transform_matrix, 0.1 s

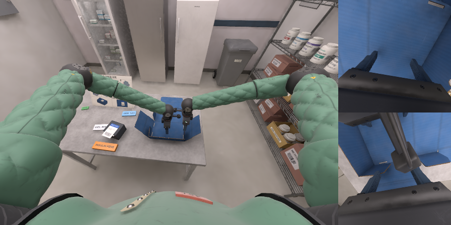R 636 -121 102, -1 1 -100, 100 -9 -1, 80. L 655 9 31, 0 1 -100, -100 9 0, 91. Base. Head 0 49. Camera 144 -3 811, 65 0 -76, 0 -100 0
right matrix: 0.092 0.996 -0.006 0.636 0.996 -0.092 0.005 -0.121 0.005 -0.006 -1.000 0.102; gripper: 0.080
left matrix: -0.094 -0.996 -0.002 0.655 -0.996 0.094 0.005 0.009 -0.005 0.003 -1.000 0.031; gripper: 0.091
base: 0.000 0.000 0.000
head: -0.001 0.849

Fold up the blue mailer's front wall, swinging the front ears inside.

right matrix: 0.092 0.996 0.000 0.636 0.996 -0.092 0.001 -0.117 0.001 0.000 -1.000 0.103
left matrix: -0.094 -0.996 -0.004 0.663 -0.996 0.094 0.001 0.028 0.000 0.004 -1.000 0.086; gripper: 0.061
head: 0.002 0.849
